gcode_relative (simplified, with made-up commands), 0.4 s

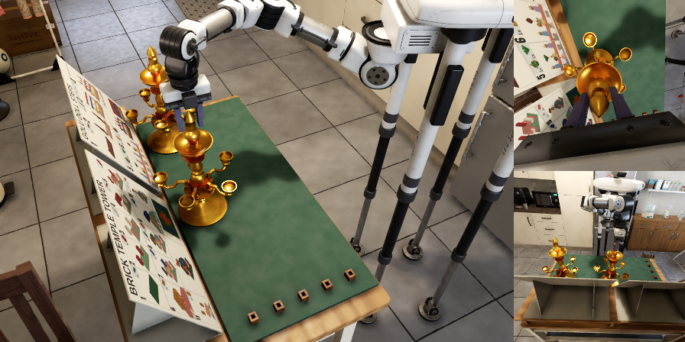R 756 242 339, 0 0 -100, -92 -39 0, 39. Base. Camera 577 1128 1058, 1 -71 -71, -100 -1 -1

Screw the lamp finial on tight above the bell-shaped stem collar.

G91 G1 X-0.1 Y0.5 Z0.6 A0.1 B0.1 C45.6 S38.7
